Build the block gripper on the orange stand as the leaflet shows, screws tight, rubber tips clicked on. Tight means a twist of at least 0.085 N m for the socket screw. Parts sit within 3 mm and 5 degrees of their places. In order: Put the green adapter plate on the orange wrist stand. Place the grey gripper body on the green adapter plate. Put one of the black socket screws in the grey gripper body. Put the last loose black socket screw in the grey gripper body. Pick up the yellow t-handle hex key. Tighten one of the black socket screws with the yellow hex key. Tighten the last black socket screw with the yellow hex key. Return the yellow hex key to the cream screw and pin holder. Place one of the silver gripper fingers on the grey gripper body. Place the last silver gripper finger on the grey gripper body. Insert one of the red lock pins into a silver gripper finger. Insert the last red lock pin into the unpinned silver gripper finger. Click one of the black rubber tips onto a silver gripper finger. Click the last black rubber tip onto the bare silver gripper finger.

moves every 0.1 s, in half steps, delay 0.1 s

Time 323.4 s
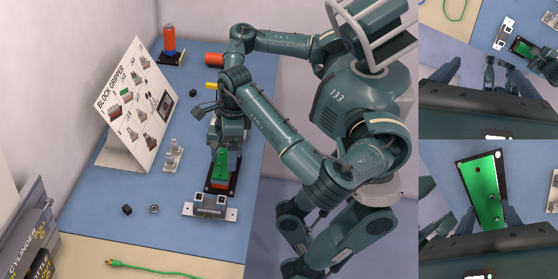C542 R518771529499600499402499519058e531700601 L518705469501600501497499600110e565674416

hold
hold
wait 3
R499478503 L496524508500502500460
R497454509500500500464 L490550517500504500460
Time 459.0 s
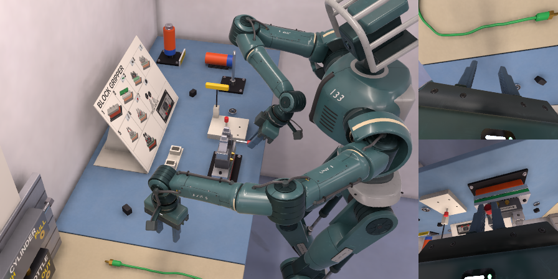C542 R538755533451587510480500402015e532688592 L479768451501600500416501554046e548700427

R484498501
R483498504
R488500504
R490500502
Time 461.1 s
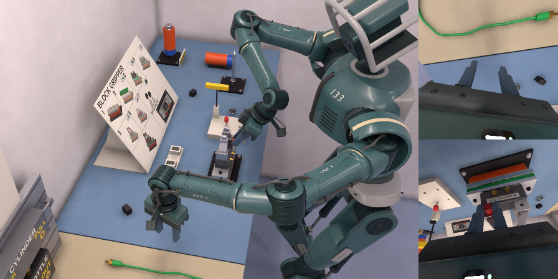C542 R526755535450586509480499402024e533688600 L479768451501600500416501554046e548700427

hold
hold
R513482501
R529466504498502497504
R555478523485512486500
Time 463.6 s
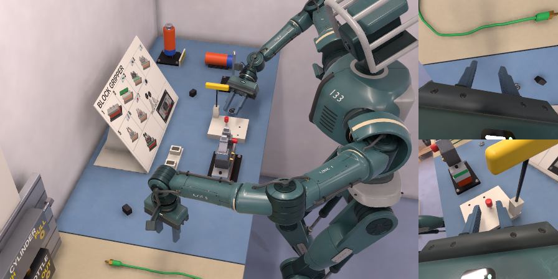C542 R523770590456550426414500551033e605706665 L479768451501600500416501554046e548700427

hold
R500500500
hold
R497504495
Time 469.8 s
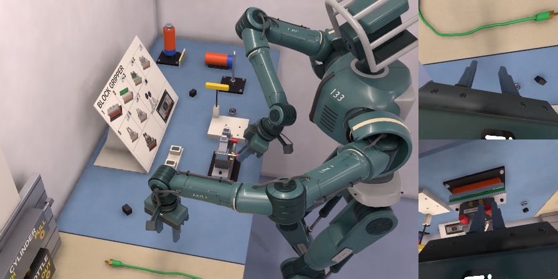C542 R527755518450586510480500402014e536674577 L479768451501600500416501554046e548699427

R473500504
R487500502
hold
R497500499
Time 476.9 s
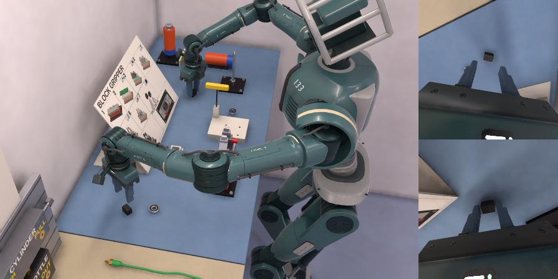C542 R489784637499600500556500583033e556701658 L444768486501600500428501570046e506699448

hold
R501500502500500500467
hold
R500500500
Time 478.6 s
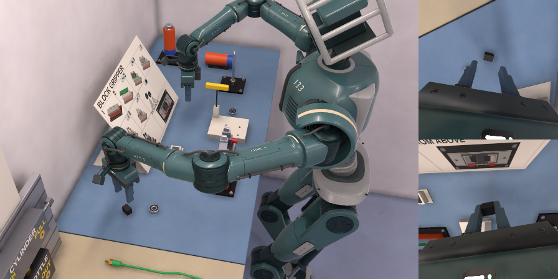C542 R485762601499600500495500600026e543690646 L444768486501600499428501570046e506699448

R519450397500446500500
R535450400500444500500
R549454403499444498500
R559456406499446498500
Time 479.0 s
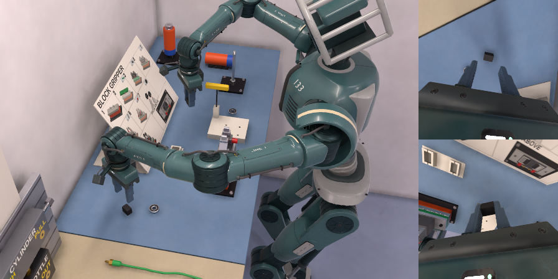C542 R491749575499600500450499587026e535683634 L444768486501600500428501570046e506699448

R563456408498446501500e485468457
R563454408500446500500
R563456408499448498500
R563458408499446498500
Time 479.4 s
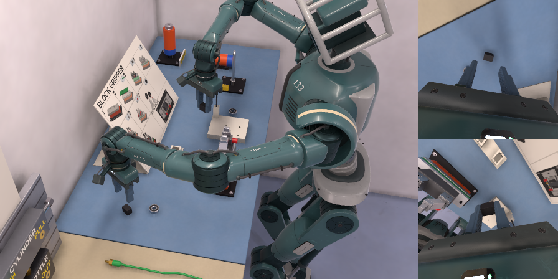C542 R502740558499600500423499563026e532678626 L444768486501600500428501570046e506699448

R559458410500448500500
R557464414500450500500
R542490437499464498500
R522516465499480498500
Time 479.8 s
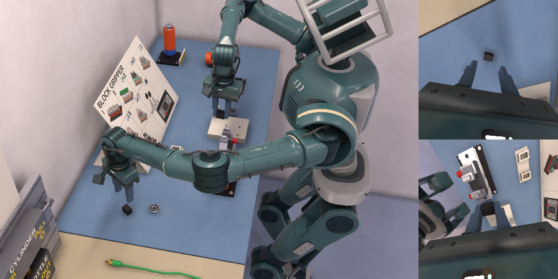C542 R517731536499600500403499525026e528674610 L444768486501600500428501570046e506699448

R508518487
hold
R500502500
hold
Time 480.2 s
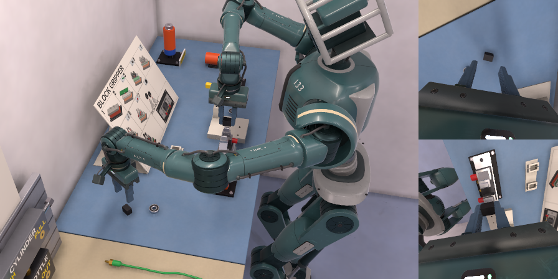C542 R519734533500600499402500520026e527675608 L444768486501600500428501570046e506699448

R498502501
R498508501
R498514501500498500500
R498516501
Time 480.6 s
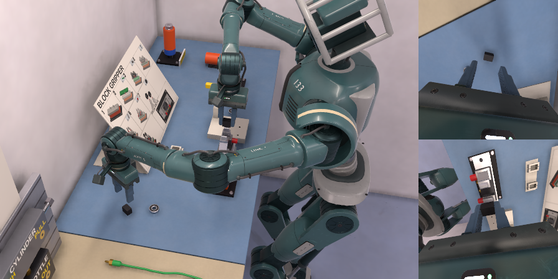C542 R519735533500600499402500520026e527675608 L444768486501600500428501570046e506699448

R500514500500500500500
R500510500
R500510500
hold
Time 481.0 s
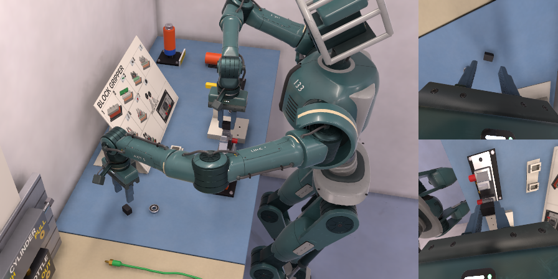C542 R519738534500600500402500519026e526677608 L444768486501600500428501570046e506699448

hold
hold
R500508500
R500516500
R500516500
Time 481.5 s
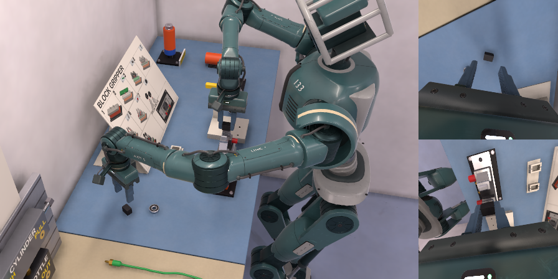C542 R519739534500600499402500519026e526678608 L444768486501600500428501570046e506699448

R500512500
hold
hold
R500506500500500500514
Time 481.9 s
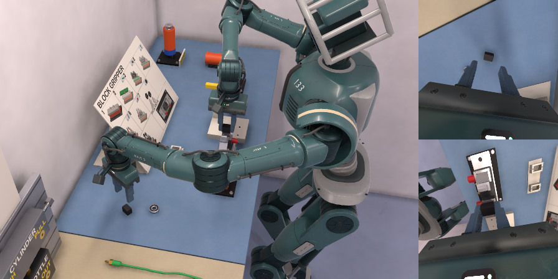C542 R519741533500600500402500519026e526678608 L444768486501600500428501570046e506699448

R500504500500500500513
R500502500
hold
hold
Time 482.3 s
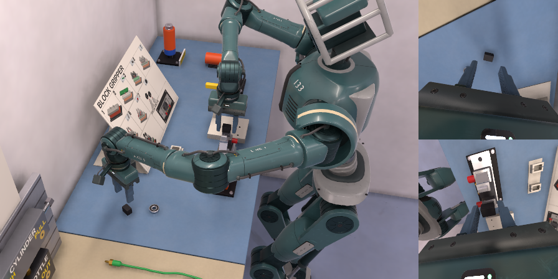C542 R519741533500600500402500519039e526678608 L444768486501600500428501570046e506699448

hold
hold
hold
R499474503 L501520502500502500500
R501452512 L501540504
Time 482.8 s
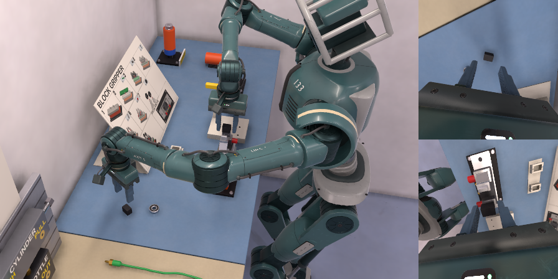C542 R519741534500600500402500519039e526678608 L444768486501600500429501570046e506699448

R507456539 L501548504501502502500
R512472570e528484568 L499540503
R515482585e535490585 L501524502
R515490589
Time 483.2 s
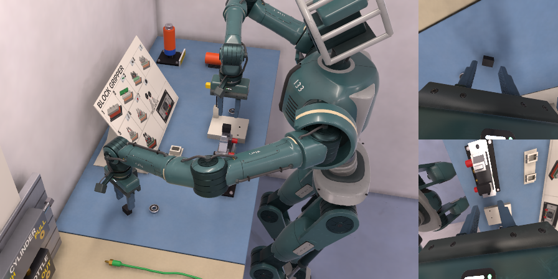C542 R520732544499600499402499519039e530674617 L444778486501600500429500571046e506704449

R517494591
R515494589
R515492589
R515492589
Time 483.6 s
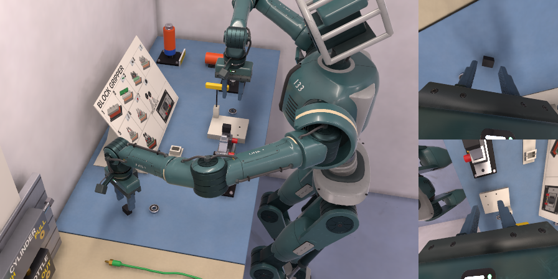C542 R524730564499600499402499519039e539676635 L444778487500600500429500571046e506704449

R516494586
R515494585e566514564
R512496570e557510548
R509496552
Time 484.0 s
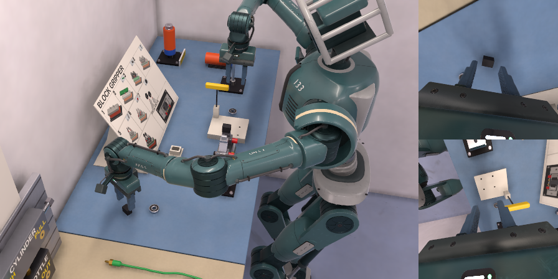C542 R527729583499600499402499519039e553679651 L444778487500600500429500571046e506704449

R505498525
R501500509
hold
hold
L500518500
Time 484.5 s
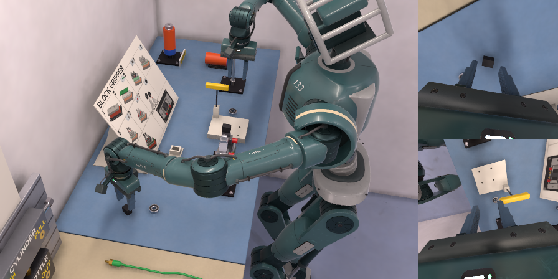C542 R528729588499600500402499519039e559681656 L444778487500600500429500571046e506704449

L499536498500500500488
L499540498
L500534500
L500520500
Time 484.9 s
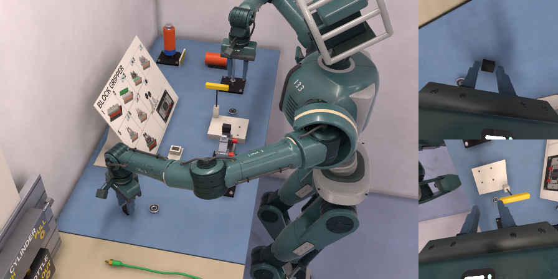C542 R528729588499600500402499519039e559681656 L444785486501600500429500571034e505708450

hold
L500500500
L500500500499500498466
hold
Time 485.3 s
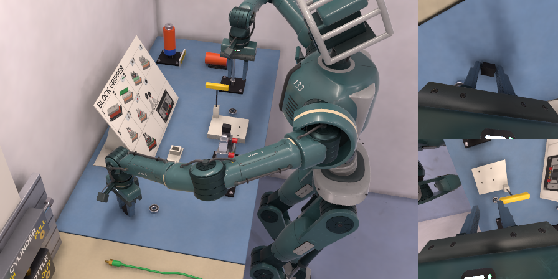C542 R528729588499600500402499519039e559681656 L444786486500600500429500571034e505709450

hold
hold
hold
hold
L512476506500510500500
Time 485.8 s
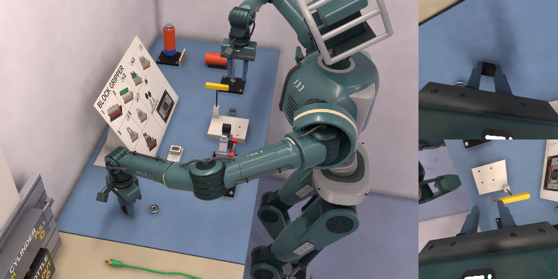C542 R528729588499600500402499519039e559681656 L444786486501600500429501571025e505709451

Re501500502 L526450513500526500500e509466474
Re501500502 L551436525501554502500e515456463
L577436537500578500500e519462460
L588434543499588498500e521464464
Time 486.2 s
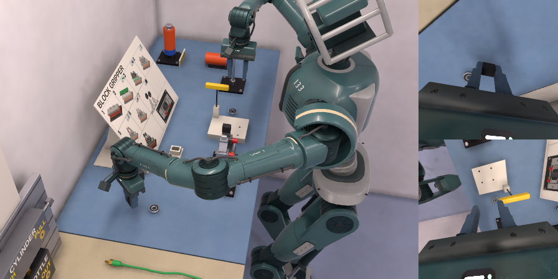C542 R528729588499600500402499519039e559681656 L452776491500600500453500588025e508701444

L588434543499590498500e518464473
L588434543501592497500
L588434543501590497500
L588434543499590498500
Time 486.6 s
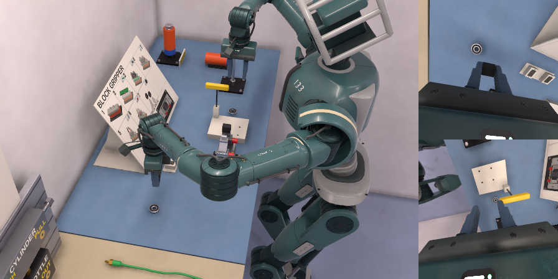C542 R528729588499600500402499519039e559681656 L469763499500600500511500599025e511695439

L590434545499592498500e504468502
L591434547499592498500e500468510
L591432547499592498500e497468514
L590432545501592497500e496466519
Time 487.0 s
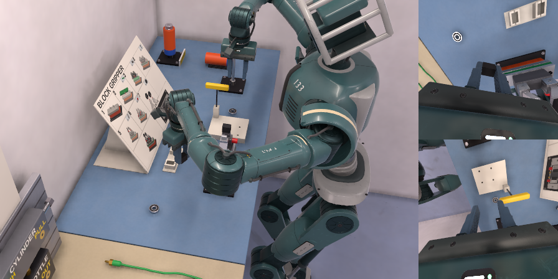C542 R528729588499600500402499519039e559681656 L488748509500600500571500570025e513689439

L588434546501592497500
L591442547499590498500
L588454543499584498500
L563488532499556498500
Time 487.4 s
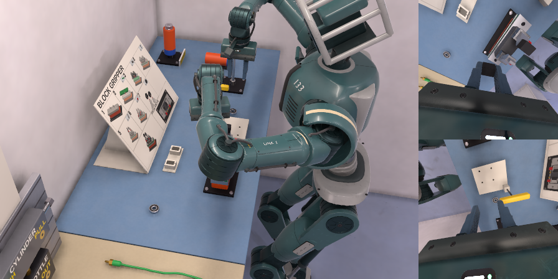C542 R528729588499600500402500519039e559681656 L508734519500600500600500509025e511682445

L537522518501528497500
R499500498 L515524507
hold
L499500503500500500500
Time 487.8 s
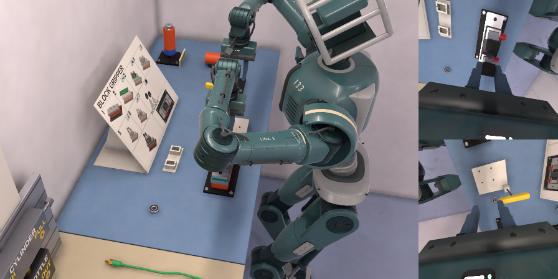C542 R528729588499600500402499519039e559681656 L517735524501600500598499481025e509682450

hold
L500500500
L499502498
L500508500
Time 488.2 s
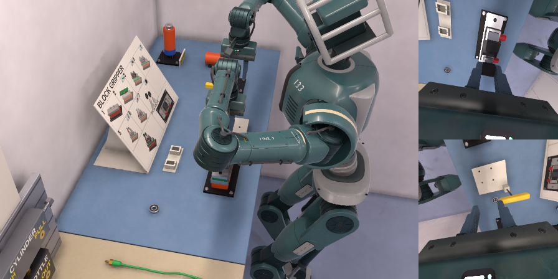C542 R528729588499600500402499519039e559681656 L517735524501600500598499481025e509682450

L500516500
L500518500
L500514500
L500510500
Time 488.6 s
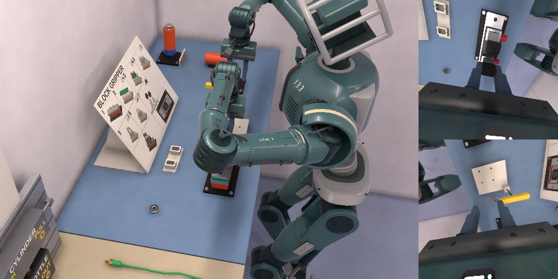C542 R528729588499600500402499519039e559681656 L517738524501600500598499481025e508684450

L500510500
hold
hold
hold
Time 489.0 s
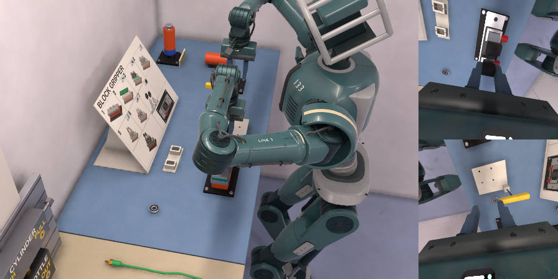C542 R528729588499600500402499519039e559681656 L517740524501600500598499481025e508685450

L500508500e502496499
L500516500
L500516500501500502500
L498510501
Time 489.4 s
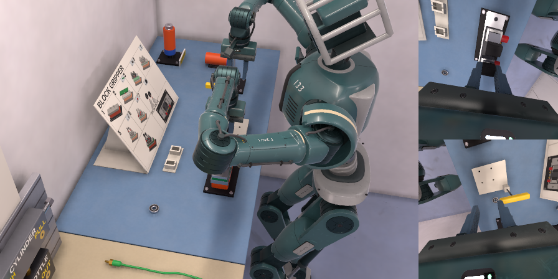C542 R528729588499600500402499519039e559681656 L517741524501600500598499481025e508684450

L500508500
hold
hold
L499506498500500500515
L499502498500500500513
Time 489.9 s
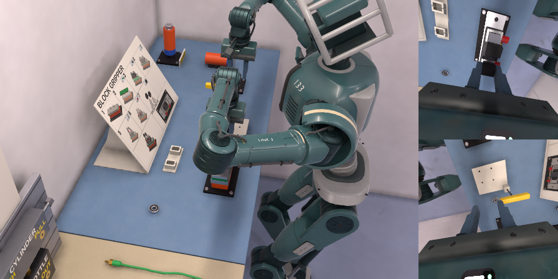C542 R528729588499600500402499519039e559681656 L517742524500600500598500481025e508685450

L498502501
hold
hold
hold
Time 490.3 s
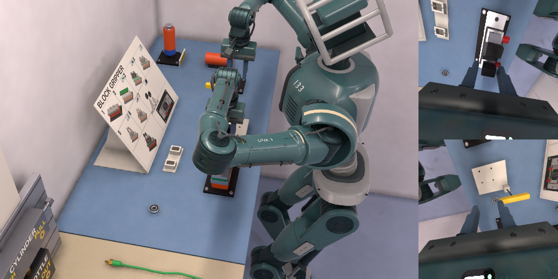C542 R528729588499600500402499519039e559681656 L517742524500600500598500481038e508685450

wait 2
L499474498
L494450492
L470452467
L447468442
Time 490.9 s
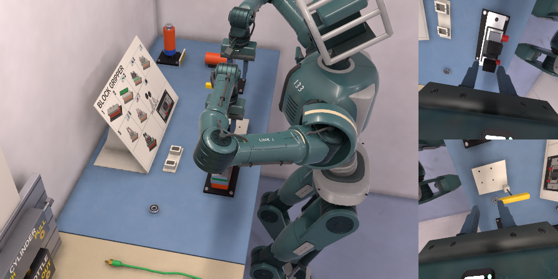C542 R528729588499600500402499519039e559681656 L516737523500600500598500481038e509683449

L435480428
L432488426e534514440
L433490427500500500500e534512447
L435490431e529512461
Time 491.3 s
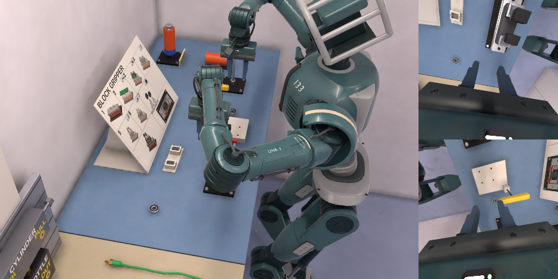C542 R528729588499600500402499519039e559681656 L502731507501600500598500481038e518686433

L446494440e524510468
L460496457
L478496476
hold
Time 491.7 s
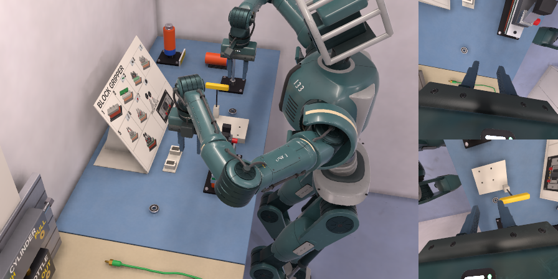C542 R528729588499600500402499519039e559681656 L492730496501600501598499481038e521687428

hold
hold
hold
hold
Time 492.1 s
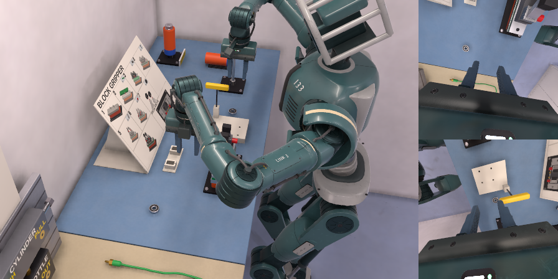C542 R528729588499600500402499519039e559681656 L491730495500600500598500481038e521687428

hold
hold
hold
hold
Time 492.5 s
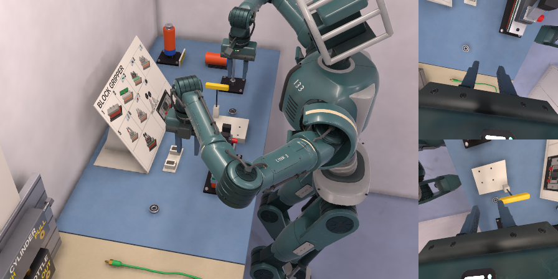C542 R528729588499600500402499519039e559681656 L491730495500600500598500481038e521687428

hold
hold
hold
hold
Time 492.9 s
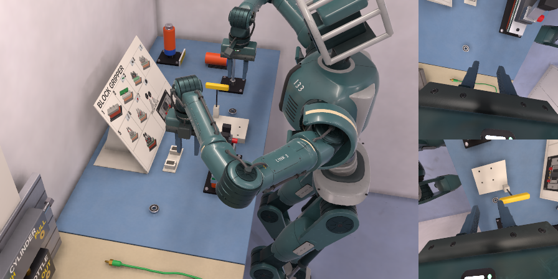C542 R528729588499600500402499519039e559681656 L491730495500600500598500481038e521687428

done
